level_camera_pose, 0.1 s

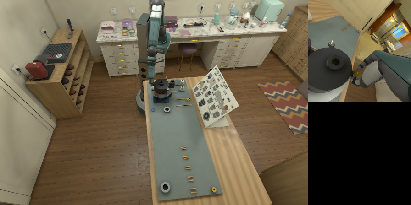R -20 845 880, 0 100 0, -16 0 -99, 16, tips 16 25 125, 15 68 126, 7 44 72. Base. Camera 1921, 0 78 63, 100 0 0
R495711470500600500484500401016t500500500i500500500m500500500 B500500500

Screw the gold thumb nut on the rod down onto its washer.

R495711470500600500484500401012t485505500i514496500m500500499
